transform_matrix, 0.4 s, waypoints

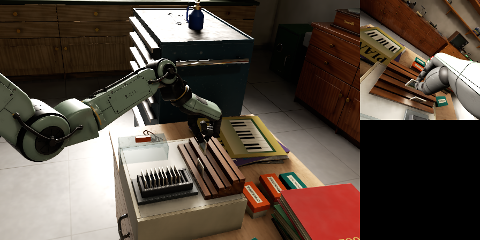R 657 373 231, 9 -1 -100, 100 -1 9, 0, tips 20 48 148, 23 65 150, 8 52 84, -13 49 74. Base. Camera 416 -412 771, 17 84 -51, 98 -16 7
matrix: 0.009 0.996 0.086 0.657 1.000 -0.008 -0.014 0.373 -0.013 0.086 -0.996 0.231; gripper: 0.000; thumb: 0.020 0.048 0.148; index: 0.023 0.065 0.150; middle: 0.008 0.052 0.084; ring: -0.013 0.049 0.074
base: 0.000 0.000 0.000

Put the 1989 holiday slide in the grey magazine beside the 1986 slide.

matrix: 0.021 0.998 0.056 0.600 0.994 -0.015 -0.109 0.314 -0.108 0.058 -0.992 0.235; thumb: 0.020 0.057 0.145; index: 0.024 0.057 0.147; middle: 0.008 0.052 0.077; ring: -0.013 0.050 0.069
